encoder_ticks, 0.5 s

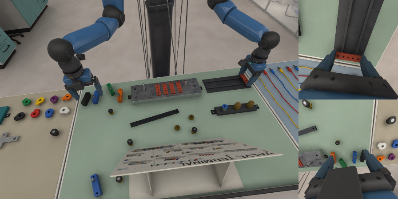R joints 33 14 90 0 -104 -33, 450 -452 162, 0 0 -100, 0 -100 0, 94. L joints 21 4 79 0 -83 66, 427 349 31, 0 0 -100, -100 6 0, 75. Torso joints 845. Base. Camera 913 -233 659, -60 5 -80, 19 98 -7
2419,2204,3072,2048,867,1677,94,2286,2092,2949,2047,1103,2796,75,845,0,0,2048

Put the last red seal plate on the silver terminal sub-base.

2418,2204,3072,2048,867,1678,94,2093,2025,3091,2047,1027,2989,64,845,0,0,2048
